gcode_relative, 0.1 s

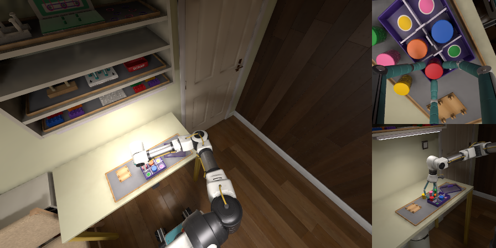R 564 -5 52, 7 6 -100, -46 89 2, 39, tips 0 -26 199, 23 13 199, -21 13 199. Camera 50 -46 1112, 51 -32 -80, -54 -84 0

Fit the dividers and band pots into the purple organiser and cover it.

G91 G1 X2.7 Y-4.3 Z6.6 A-0.3 B-0.4 C1.8 S41.4
